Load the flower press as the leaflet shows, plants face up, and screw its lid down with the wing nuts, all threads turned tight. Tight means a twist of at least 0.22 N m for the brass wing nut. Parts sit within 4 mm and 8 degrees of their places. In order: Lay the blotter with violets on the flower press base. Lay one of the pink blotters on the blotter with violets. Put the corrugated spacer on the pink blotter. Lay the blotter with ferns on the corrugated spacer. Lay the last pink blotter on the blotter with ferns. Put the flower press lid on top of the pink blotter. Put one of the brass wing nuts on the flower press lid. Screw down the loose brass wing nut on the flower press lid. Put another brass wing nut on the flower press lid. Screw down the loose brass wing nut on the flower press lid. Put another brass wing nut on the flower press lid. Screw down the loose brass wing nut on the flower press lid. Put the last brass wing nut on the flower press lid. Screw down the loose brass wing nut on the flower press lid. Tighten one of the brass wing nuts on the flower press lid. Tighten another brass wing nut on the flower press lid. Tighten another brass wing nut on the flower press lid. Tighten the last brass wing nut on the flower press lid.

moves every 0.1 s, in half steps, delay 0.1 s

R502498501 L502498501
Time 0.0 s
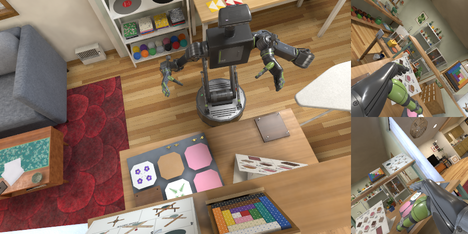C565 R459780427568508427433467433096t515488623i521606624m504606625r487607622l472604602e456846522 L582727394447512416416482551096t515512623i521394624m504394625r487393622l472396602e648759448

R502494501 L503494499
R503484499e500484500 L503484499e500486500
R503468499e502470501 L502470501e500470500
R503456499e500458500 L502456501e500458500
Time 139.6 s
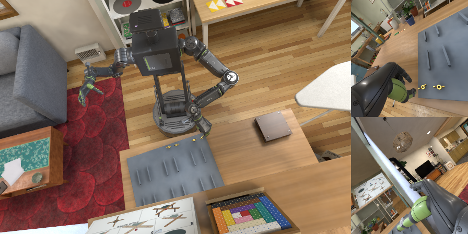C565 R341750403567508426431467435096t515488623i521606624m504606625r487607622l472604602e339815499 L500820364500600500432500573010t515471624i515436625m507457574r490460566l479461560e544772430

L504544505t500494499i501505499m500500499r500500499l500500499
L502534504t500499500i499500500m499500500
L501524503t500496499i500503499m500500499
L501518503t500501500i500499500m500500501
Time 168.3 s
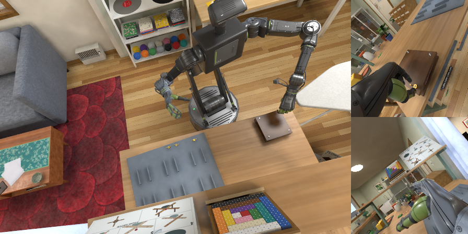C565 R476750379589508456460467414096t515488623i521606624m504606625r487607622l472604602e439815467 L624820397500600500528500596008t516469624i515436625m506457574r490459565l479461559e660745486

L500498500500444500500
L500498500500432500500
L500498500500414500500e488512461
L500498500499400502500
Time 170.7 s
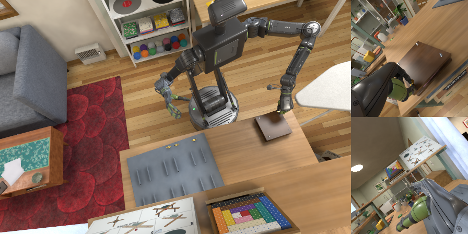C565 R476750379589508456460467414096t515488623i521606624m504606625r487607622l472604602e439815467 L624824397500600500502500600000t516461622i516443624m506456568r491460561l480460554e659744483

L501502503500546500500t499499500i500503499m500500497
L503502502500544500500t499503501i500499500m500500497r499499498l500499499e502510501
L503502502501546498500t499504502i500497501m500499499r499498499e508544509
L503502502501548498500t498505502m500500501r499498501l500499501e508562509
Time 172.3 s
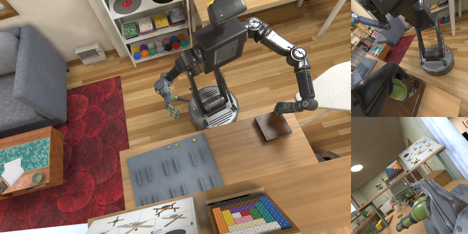C565 R475750378589508456460468414096t515488623i521606624m504606625r487607622l472604602e439815467 L624824396501600500594499467003t517466624i516440626m506456571r490459562l479460556e644763458

L500472507499384502500m500500502r500500502l500500502e564482606
L497480505499392502500m500500502r500500502e548476590
L496490502498400503500t500499500i500500499e534464570
L497496501498414503500t500499500i500501500e521458551
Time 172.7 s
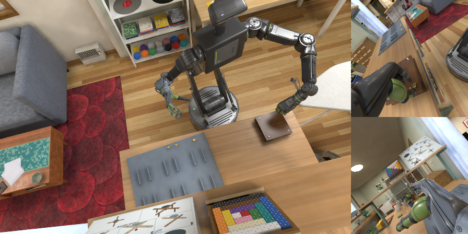C565 R476750379589508456460467414096t515488623i521606624m504606625r487607622l472604602e439815467 L625820397502600500588499547010t515471624i515436626m507456574r490460566l478461559e657759479

L497496501499430502500
L499498502499438502500
L498500503499440502500e504466514
L496496502499442502500e499462502
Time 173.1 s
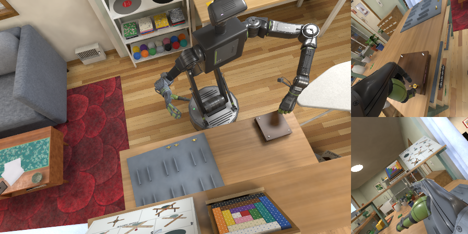C565 R476750379589508456460467414096t515488623i521606624m504606625r487607622l472604602e439815467 L624820397501600500544500590009t515470624i515436626m507456574r490460566l478461559e660749487

L496496502499442502500
L499498502500442500500
L500498500502442501500
L500498500499432502500
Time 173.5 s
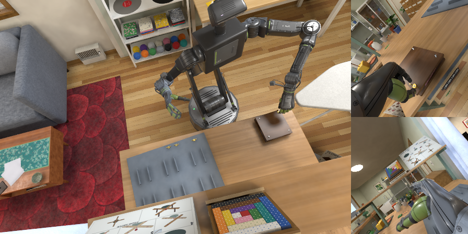C565 R476750379589508456460467414096t515488623i521606624m504606625r487607622l472604602e439815467 L624820398501600500509500600009t515470624i515436626m507456574r490460566l478461559e660746487

L502498501500414500500e485510457
L502498501500400500500
L501498498500390500500e463508419
L499502502500382500500
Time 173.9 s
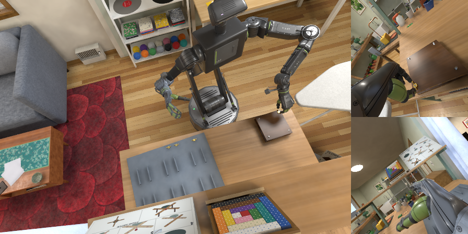C565 R476750379589508456460467414096t515488623i521606624m504606625r487607622l472604602e439815467 L624820398500600500442500581009t515470624i515436626m507456574r490460566l478461559e655750474

L500498500500378500500e444518408
L499500502500394500500
L501500503502438501500
hold
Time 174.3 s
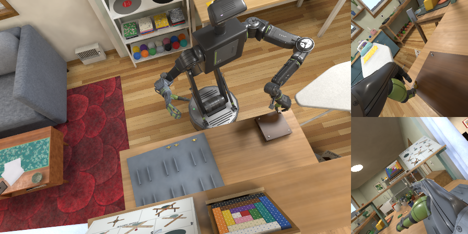C565 R475750378589508456460467414096t515488623i521606624m504606625r487607622l472604602e439815467 L624820397500600499402500521009t515470624i515436626m507456574r490460566l478461559e647753461

L502498504500498500500
hold
hold
L499518502
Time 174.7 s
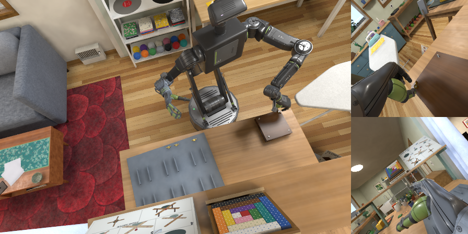C565 R476750379589508456460467414096t515488623i521606624m504606625r487607622l472604602e439815467 L624820398500600499401500512009t515470624i515436626m507456574r490460566l478461559e646754459

L499534502500508500500i500501500
L499526502500550500500t500495499i501506499m500500499r500500499e520496525
L502506501500594500500t500498500i500502500m499500500r499500500e544478560
L501496503500616500500t500494498i501507498m500500499r500500499l501500499
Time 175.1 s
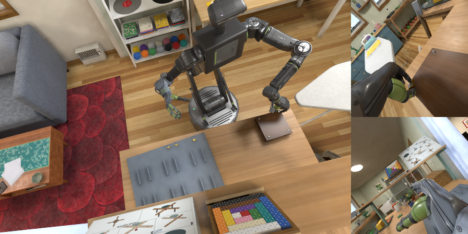C565 R475750378589508456460468414096t515488623i521606624m504606625r487607622l472604602e439815467 L624825397500600500404500527007t515469624i515438625m507456574r490460566l478461559e647755461

L500496504500620500500t499500500i500499500m500500501r500500501l501500500e549478591
L500498504500614500500
L498496503498608499500t499503501e529478570
L499496502497590501500t499498500i501505499m500500499r500500499e514468540
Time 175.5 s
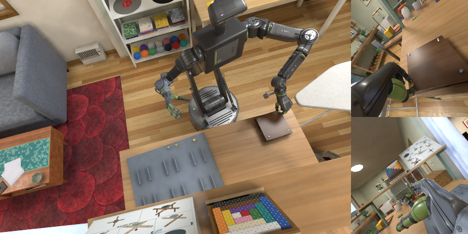C565 R476750379589508456460467414096t515488623i521606624m504606625r487607622l472604602e439815467 L624825397500600501457499590006t516468624i515437626m506456574r490460566l479461559e657750478

L497496501499568502500t500493498i502510497m500500497r500500497l500500498
L497496501499554502500t500492498
L500496500500548500500t500498499i501505499m500500497r500500497l500500497
L502496501498548499500t499500500m500500497r500500497
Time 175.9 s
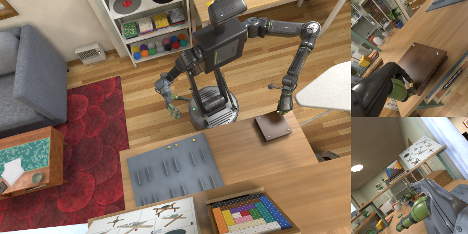C565 R476750379589508456460467414096t515488623i521606624m504606625r487607622l472604602e439815467 L624825397500600501510499599003t516465623i516440625m506456572r490460564l479461558e659745484

L502496501498548499500i500504499m500500497l500500498
L502498501498548499500i500503499m500500497r500499498l500499498e507540508
L502498501500550500500e508564509
L503498502500550500500e502562504
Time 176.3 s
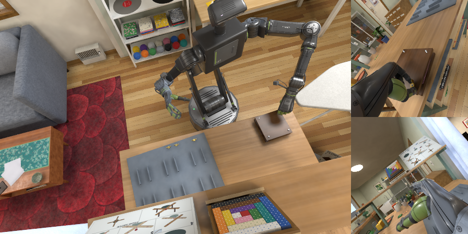C565 R475750379589508456460467414096t515488623i521606624m504606625r487607622l472604602e439815467 L624825397500600500548500588004t517467624i516440625m507456568r490459561l478460555e659750484

L503498502501552498500i500502500e496560495
L502498501501568498500t498499500m500500501r500500501l501500501
L502500501501588498500t497500500i500502500
L502502501499604497500m500501502r500500502l500501502
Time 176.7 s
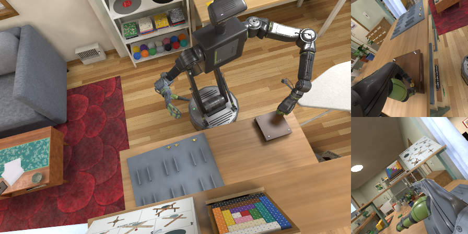C565 R476749379589508456460467414096t515488623i521606624m504606625r487607622l472604602e439815468 L624825397500600501577500564004t517466624i515439626m507456568r490459561l479460555e658759482

L502502501501614498500t497501500i500502499m500501502
L502502501501620498500t498501500m500500502r500500502l500501502
L502502501501622498500m500500502e419496391
L502494501501568498500t499500500i500501500m500500501
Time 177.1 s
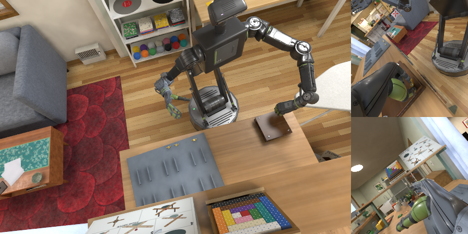C565 R476750379589508456460467414096t515488623i521606624m504606625r487607622l472604602e439815468 L624825397499600499599500488005t516467624i515438626m507457570r490459563l478461557e648764463

L502486501502474497500t500499500i500500501m500500499r500500499l500500499
L504478505499406497500t500501500i500498500
L505472507498382499500t500503500i499496500e575482606
L501476505499384502500t500503500m500500501r500500501l500500501e561474602
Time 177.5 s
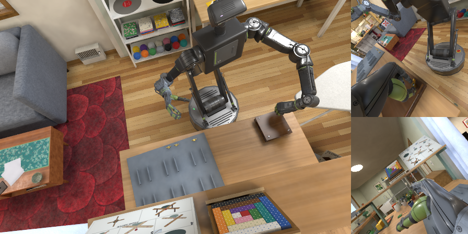C565 R475750378589508456460468414096t515488623i521606624m504606625r487607622l472604602e439815467 L624823397500600500600500491005t516467624i515438626m507457570r490459563l478461557e649763464

L496486502499394502500t499502500m500500502r500500502e543470585
L496494502499402502500t499500500i500501500l500500502e531460566
L496496502499418502500m499500502r500500502
L498498503499432502500m499500502l501500501e509458528
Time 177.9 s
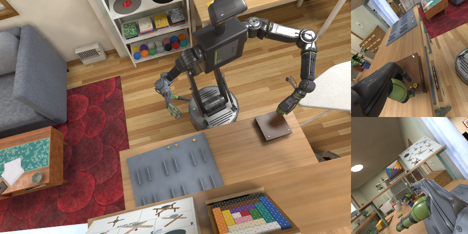C565 R476750379589508456460467414096t515488623i521606624m504606625r487607622l472604602e439815467 L624820397501600501576499565010t515470624i515435626m507457572r490459564l478461558e659756482

L498498503497440501500l501500501
L498498503499442502500
L496500502501442503500m500500501e498470499
L497498501500442500500
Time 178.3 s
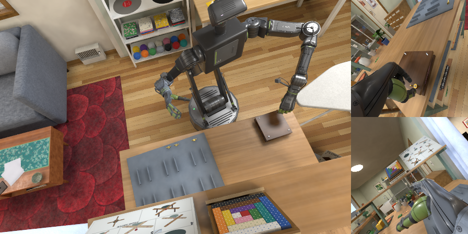C565 R476750379589508456460467414096t515488623i521606624m504606625r487607622l472604602e439815467 L624820398500600500538500593009t515470624i515436626m506457574r490459566l479461559e660748487

L499498502500442500500
L500498500500440500500
L502498501500428500500e492508474
L502498501499412502500
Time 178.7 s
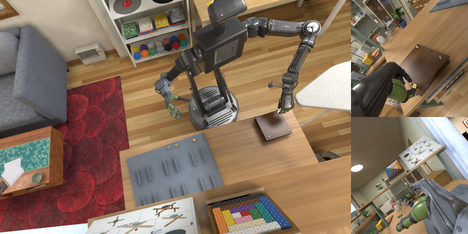C565 R476750379589508456460467414096t515488623i521606624m504606625r487607622l472604602e439815467 L624820398500600500495500600009t515470624i515436626m506457574r490459566l479461559e660746485

L500498500499398502500
L500498500500388500500e461512415
L500500500500380500500
L500500500500378500500e444520408
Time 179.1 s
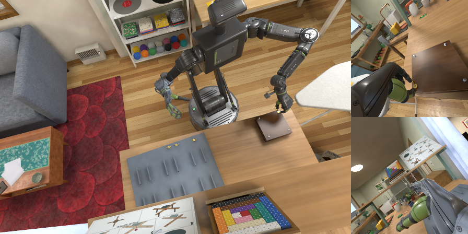C565 R476750379589508456460467414096t515488623i521606624m504606625r487607622l472604602e439815467 L624820397500600499423500563009t515470624i515436626m506457574r490459566l479461559e652750468

L501502503503402499500
L500500504503450499500
hold
L500498504500498500500
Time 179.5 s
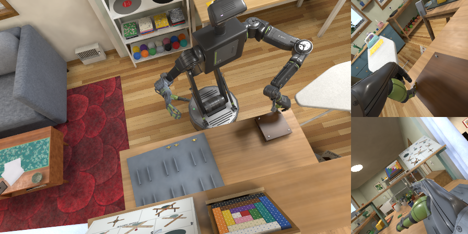C565 R475750378589508456460468414096t515488623i521606624m504606625r487607622l472604602e439815467 L624820397500600500401500513009t515470624i515436626m506457574r490459566l479461559e646753459

L501498503
hold
L501508503
L501526503
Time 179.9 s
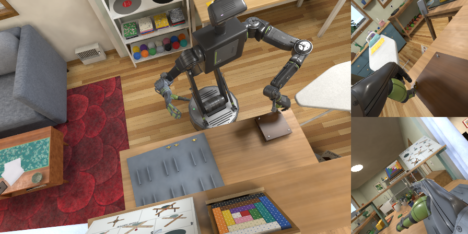C565 R476750379589508456460467414096t515488623i521606624m504606625r487607622l472604602e439815467 L624820398501600500401501512009t515470624i515436626m506457574r490459566l479461559e646753459

L501530503500522500500t500498500i500504499e507506508
L501516503500568500500t500494499i501509498m500500499r500500499l500500499e533484542
L501502503500606500500t500499500i501503499m500499500r499500500l500500501e551476571
L500498504500620500500i500499500
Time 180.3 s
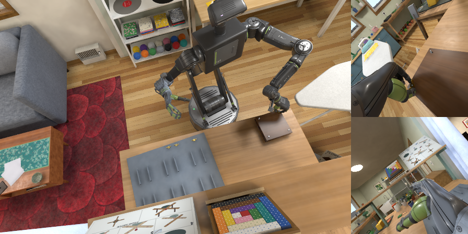C565 R475750378589508456460468414096t515488623i521606624m504606625r487607622l472604602e439815467 L624825397500600500410500544004t515468624i516440625m506457574r490459565l479461559e651752466

L500496504500618500500i499498500m500500501r500500501l500500501e545484586
L498496503500612500500i500499500
L499498502499602502500t498500500e523472557
L499498502499580502500t498499500i500502500
